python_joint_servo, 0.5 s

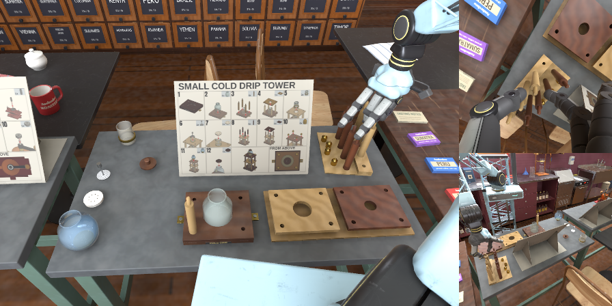R joints 42 51 40 95 -41 50 -116, 747 -186 181, 0 0 -100, -65 76 0, 33, tips 0 -29 176, 30 122 159, 0 27 178, -30 122 159. Torso joints 542. Camera -33 167 765, 70 9 -71, 13 -99 1
arm.servo_j([0.737, 0.887, 0.697, 1.659, -0.711, 0.868, -2.017])
arm.gripper.move(0.033)
arm.move_thumb(0.000, -0.029, 0.176)
arm.move_index(0.030, 0.122, 0.159)
arm.move_middle(0.000, 0.027, 0.178)
arm.move_ring(-0.030, 0.122, 0.159)
torso.move(0.542)

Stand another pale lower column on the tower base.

arm.servo_j([0.714, 0.932, 0.660, 1.660, -0.743, 0.817, -1.995])
arm.move_thumb(0.000, -0.030, 0.176)
arm.move_index(0.030, 0.126, 0.156)
arm.move_ring(-0.030, 0.125, 0.156)
